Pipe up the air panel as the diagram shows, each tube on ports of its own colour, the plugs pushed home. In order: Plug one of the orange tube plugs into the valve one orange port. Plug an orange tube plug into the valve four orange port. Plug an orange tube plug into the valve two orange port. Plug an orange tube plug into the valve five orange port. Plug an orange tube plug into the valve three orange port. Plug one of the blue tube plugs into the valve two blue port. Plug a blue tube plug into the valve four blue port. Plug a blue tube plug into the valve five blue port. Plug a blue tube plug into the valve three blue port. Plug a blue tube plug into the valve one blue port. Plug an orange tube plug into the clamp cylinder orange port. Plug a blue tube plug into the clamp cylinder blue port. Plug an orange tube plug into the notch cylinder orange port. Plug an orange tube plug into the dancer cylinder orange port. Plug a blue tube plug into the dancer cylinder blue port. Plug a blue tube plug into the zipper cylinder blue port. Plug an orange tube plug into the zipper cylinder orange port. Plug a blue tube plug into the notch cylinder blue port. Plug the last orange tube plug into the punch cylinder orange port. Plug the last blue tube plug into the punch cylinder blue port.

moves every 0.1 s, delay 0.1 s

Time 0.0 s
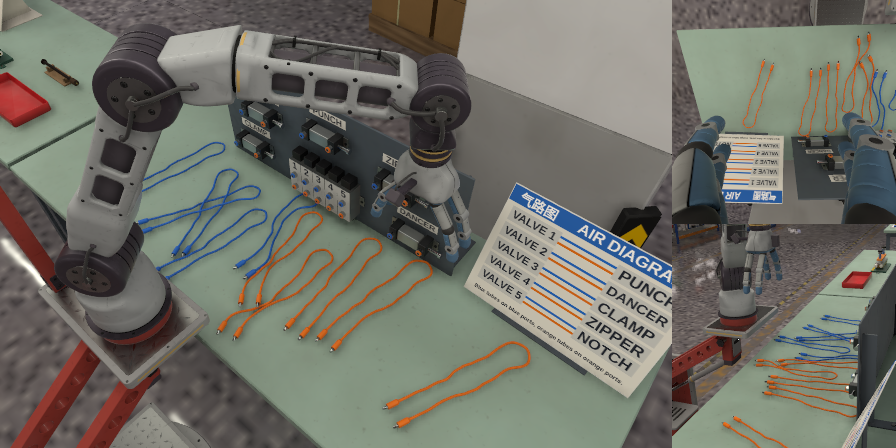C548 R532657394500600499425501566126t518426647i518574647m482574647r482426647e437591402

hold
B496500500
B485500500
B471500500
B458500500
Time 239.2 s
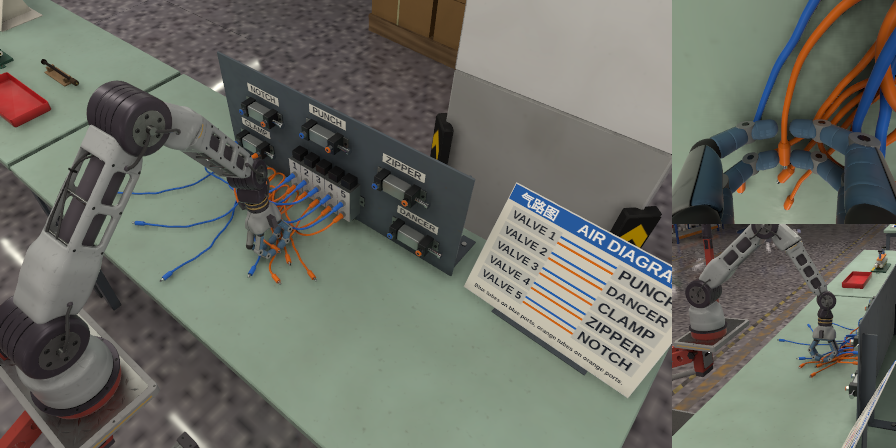C548 R454770476516598487568499574010t518488630i518513630m482513631r482487631e409634439

Ri500487494
hold
Rm500486493r500514493
Rt500506497
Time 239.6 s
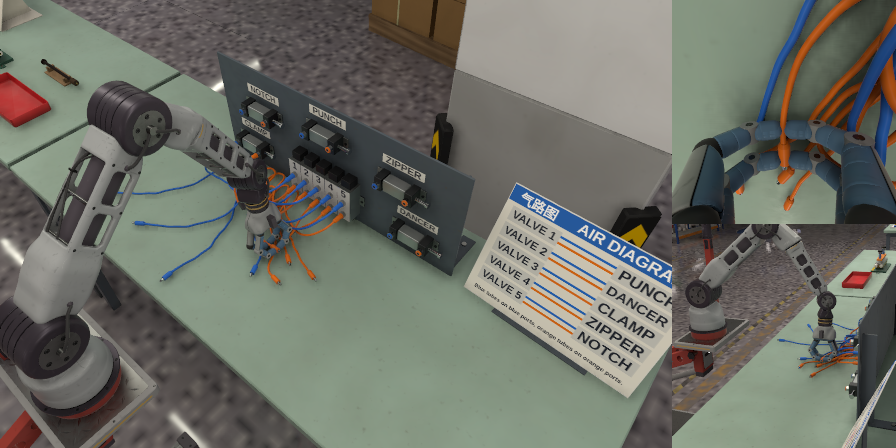C548 R454770477516598487568499574001t518491628i518508628m482512629r482489629e409634439

R500501499i500489495
R500497499i500489494r500515492
R500487499t500507497i500488494
R500478500t500506497i500490495m500487493r500513493
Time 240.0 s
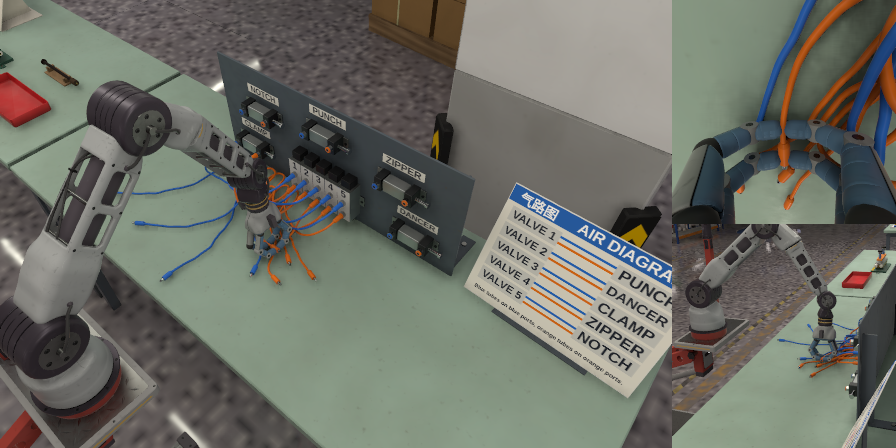C548 R454769476515598486568500574001t518491629i518508629m482511630r482489630e408633438

R500478500t500503499i500494498m500491496r500509496
R500485500i500495498m500493497r500508497
R500492500
hold
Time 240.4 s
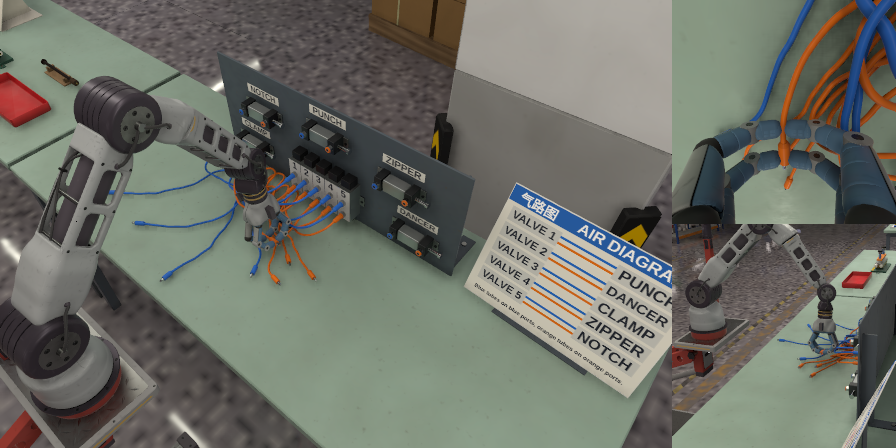C548 R454761476515598486568500574002t518491630i518509630m482512630r482488631e406629435

hold
R500500497500501500500m500492497
R500500492500503501500
R499500480501508502500
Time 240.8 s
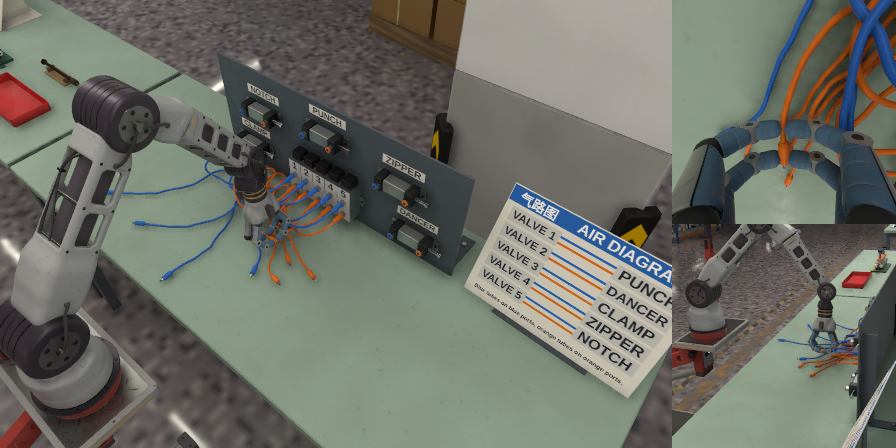C548 R454761475515598486569500573002t518491630i518509630m482512631r482488631e406628434

R499499468503513502500m500492496
R499498460504516502500
R498499455503518503500
R498498453503519503500
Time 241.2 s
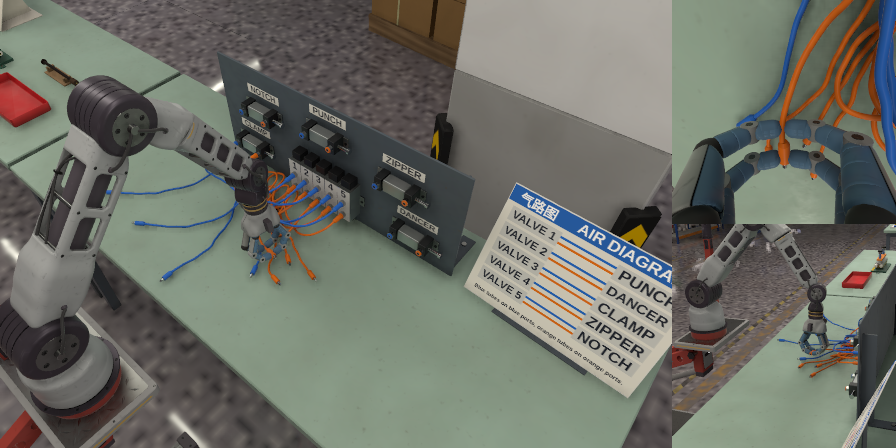C548 R453761461509599488582499557002t518491630i518509630m482512631r482488631e408623425

R498498453504519502500
R498499453504519502500
R498500454504518502500
R498505460503514501500
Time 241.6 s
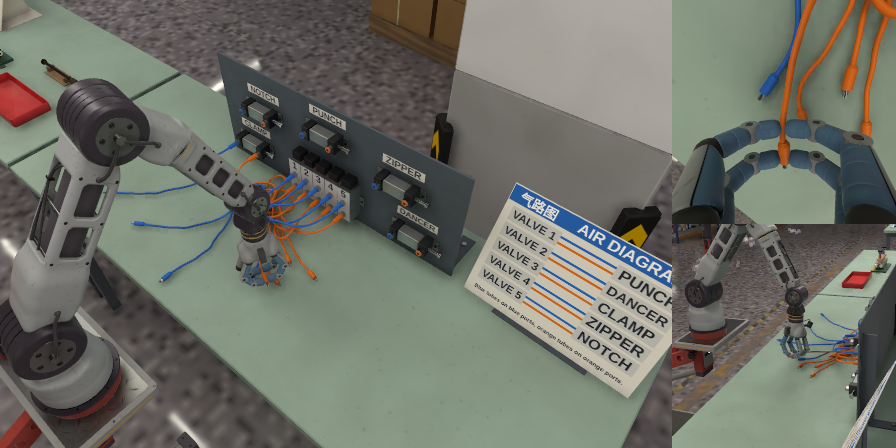C548 R452760443503600491594500535002t518491630i518509630m482511631r482488631e409619415

R498510466502509501500
R499515475501505500500
R499517483
R499515491
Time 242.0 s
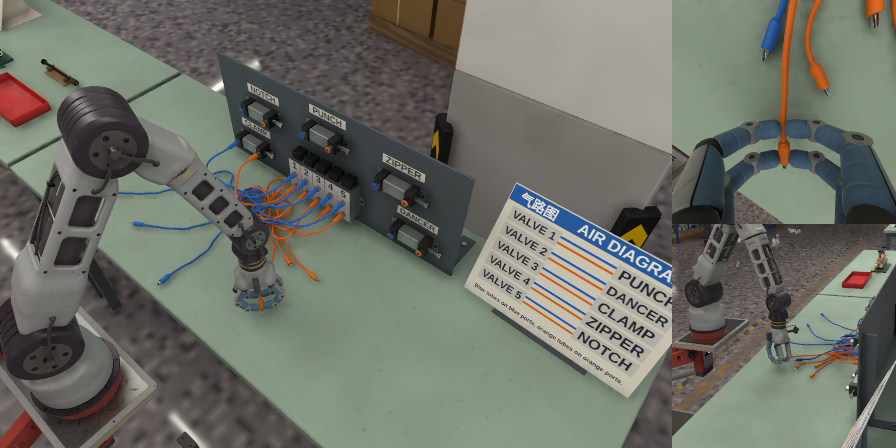C548 R451764428501600495598500520002t518491630i518509630m482512631r482488631e413618408

R499511495t500504498i500494497m500491495r500509495
R500507499m500492496r500509496
R500504500t500503498i500495498
Rt500501499i500498499m500495498r500505497
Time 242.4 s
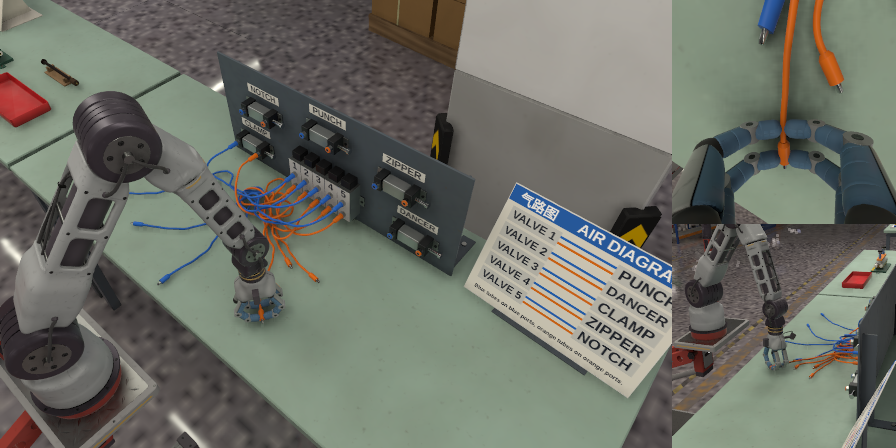C548 R451769425501600495598500520002t518491630i518508630m482511631r482488631e416621409

Rt500496500i500504500m500501499r500499498
Rt500493500i500508501m500505500r500495499
Rt500493501i500508501m500505500
Rt500495500m500505500r500496500
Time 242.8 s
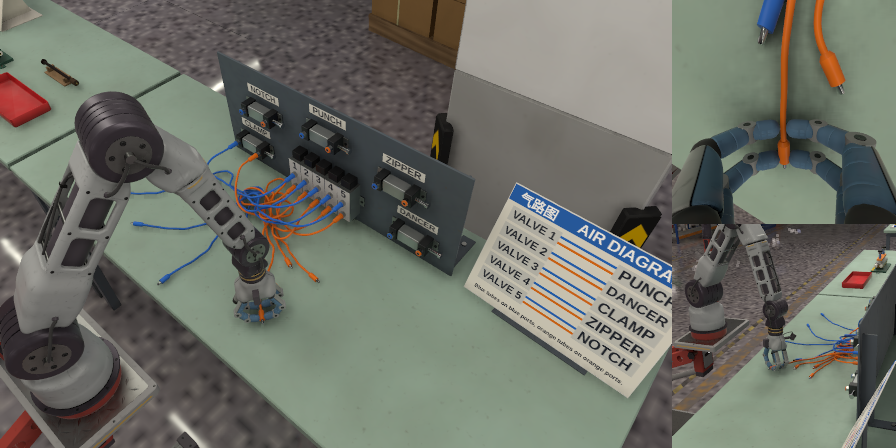C548 R451770425502600495598500520008t518487630i518511630m482513631r482487630e417621409

Rt500498500m500502500
hold
hold
hold
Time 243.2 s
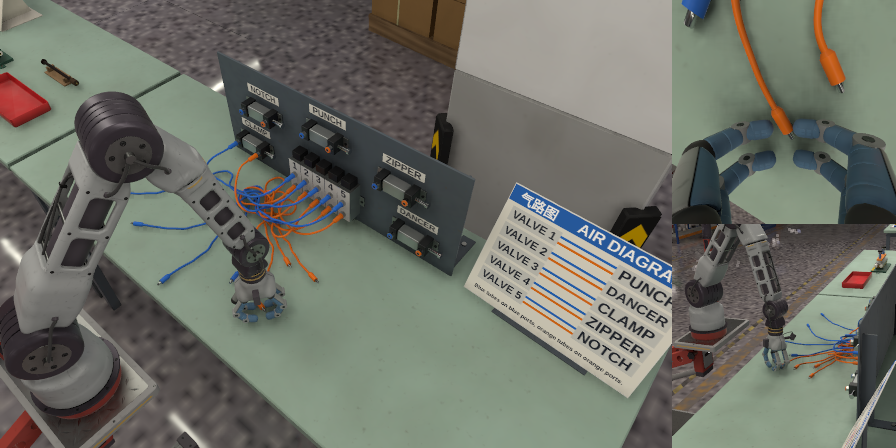C548 R451770425502600495598499520019t518482630i518517631m482517631r482483630e417621409

hold
R500498500
R500495500
R500489500
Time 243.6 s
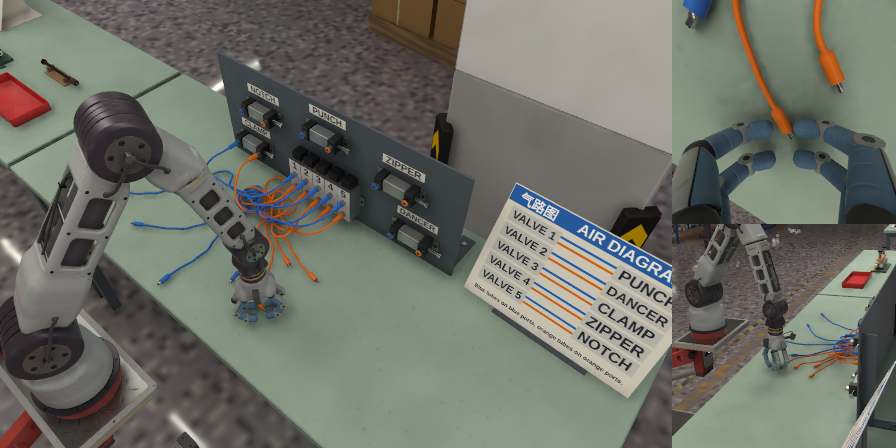C548 R451769425502600495598499520019t518482630i518517631m482517631r482483630e416620409

R500482500
R501469500
R500458500
R500452500
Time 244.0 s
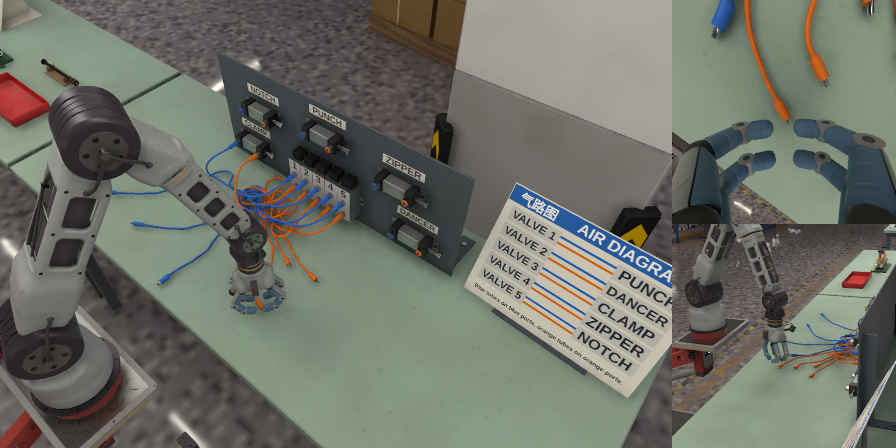C548 R451758425502600495598499520019t518482630i518517631m482517631r482483630e410616405

R500453500
R500465500
R500480501
R500492501500500501500
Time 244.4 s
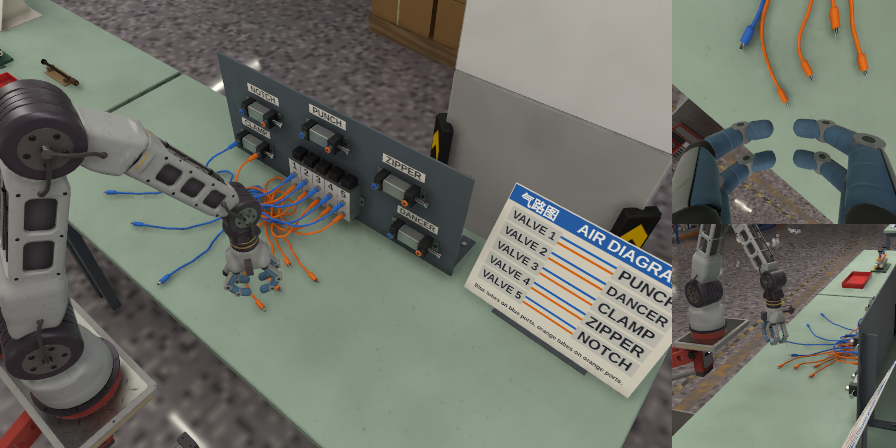C548 R451741425502600495598499519019t518482630i518517631m482517631r482483630e397607397

hold
hold
hold
R502500501t500502500i500499499m500499499
R504500504500498500500t500504499i500495498m500496498r500504499
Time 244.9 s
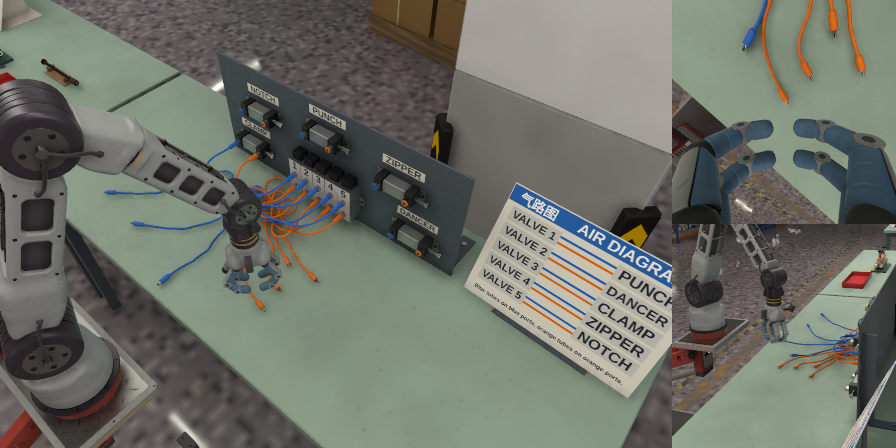C548 R451740426501600495598500519019t518483630i518517631m482517631r482483630e395607397

R510500511500495500500t500502500i500498500m500499500r500501500
R518500520499491500500t500501500i500498500m500498500r500502500
R527501531499486499500i500501501m500500501r500500501
R534500540499483499500
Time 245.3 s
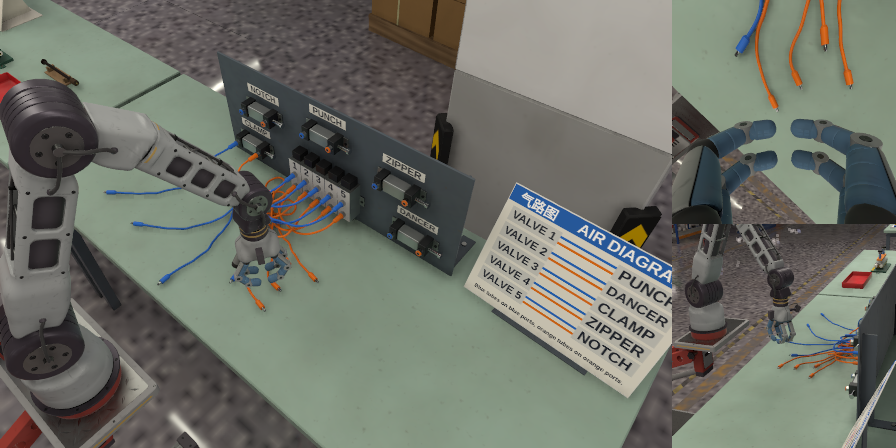C548 R459740434502600494595500533013t518485630i518515630m482515630r482485630e401610402

R537500544499481499500
R537500542499482499500
R530500534499485499500
R522500525500489499500
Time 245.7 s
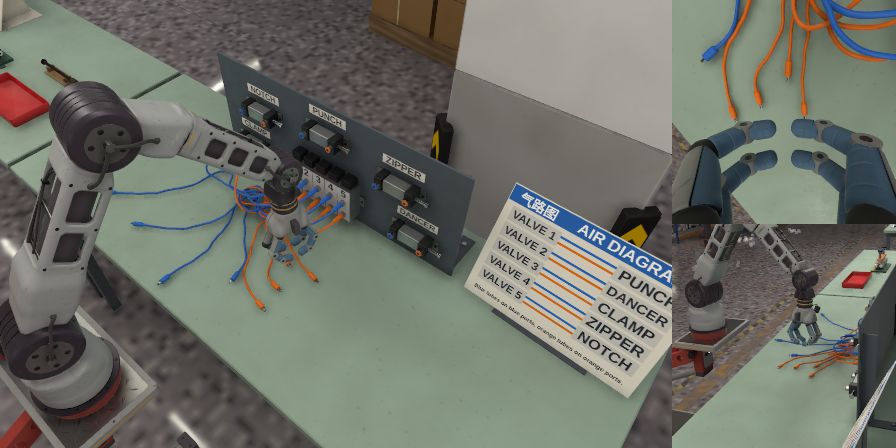C548 R473739450504600493584500554014t518485630i518515631m482515630r482485631e409617410

R513500515500493499500
R506500507
hold
hold
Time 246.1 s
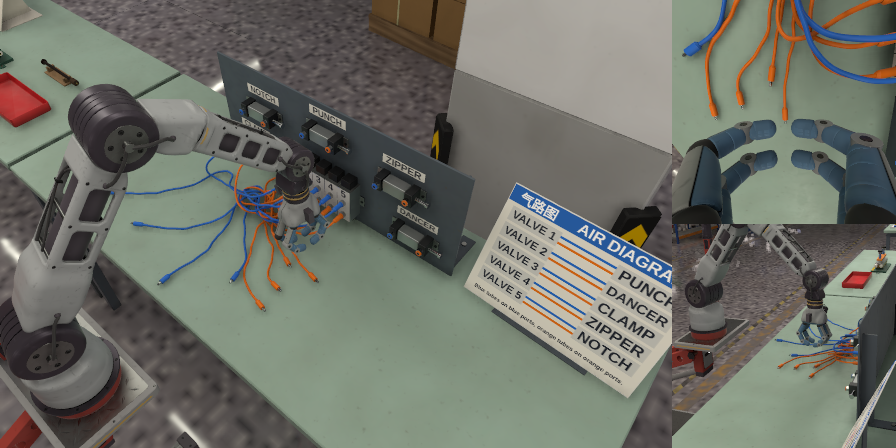C548 R478739456506600493579500561014t518485630i518515631m482515630r482485631e413621415

hold
R500504499
R500510499
R501524499500499500500
R502537499
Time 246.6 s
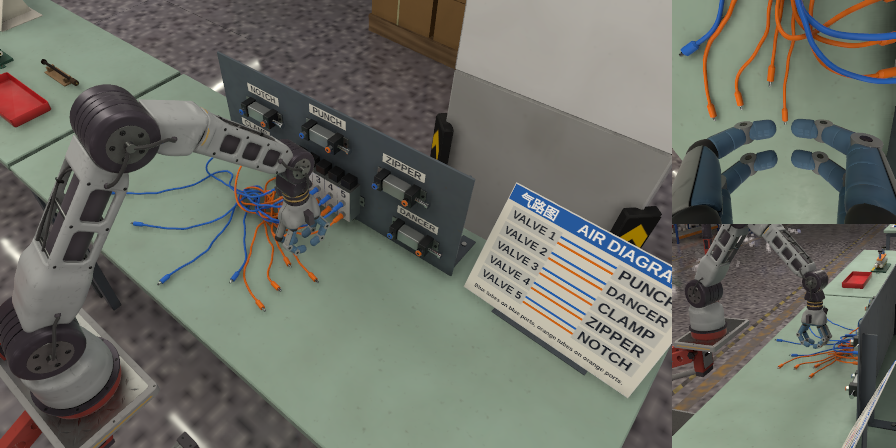C548 R478743455506600493579499561014t518485630i518515631m482515630r482485631e415623416

R502546500
R501548500
R500542499
R500532499
